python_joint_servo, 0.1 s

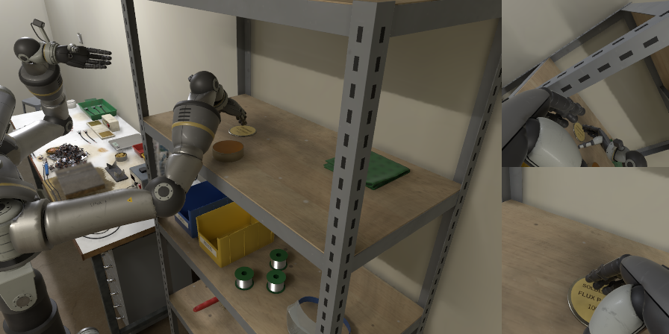R joints 89 23 -46 71 -120 87 -129, 673 -90 1410, 6 43 -90, 100 -9 2, 81, tips 13 -10 103, 18 89 104, 3 90 105, -11 90 102, -24 88 86. L joints 78 43 -4 126 78 -90 136, 393 159 1611, 30 -95 8, -92 -26 29, 81, tips 13 10 103, 18 -89 104, 3 -89 105, -11 -90 102, -24 -88 86. Torso joints 374. Camera 83 -1015 1848, 52 70 -48, 80 -60 0
right.servo_j([1.552, 0.398, -0.803, 1.240, -2.103, 1.513, -2.257])
right.gripper.move(0.081)
right.move_thumb(0.013, -0.010, 0.103)
right.move_index(0.018, 0.089, 0.104)
right.move_middle(0.003, 0.090, 0.105)
right.move_ring(-0.011, 0.090, 0.102)
right.move_little(-0.024, 0.088, 0.086)
left.servo_j([1.364, 0.753, -0.073, 2.206, 1.361, -1.570, 2.375])
left.gripper.move(0.081)
left.move_thumb(0.013, 0.010, 0.103)
left.move_index(0.018, -0.089, 0.104)
left.move_middle(0.003, -0.089, 0.105)
left.move_ring(-0.011, -0.090, 0.102)
left.move_little(-0.024, -0.088, 0.086)
torso.move(0.374)

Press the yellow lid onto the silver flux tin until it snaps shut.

right.servo_j([1.558, 0.383, -0.812, 1.214, -2.107, 1.509, -2.265])
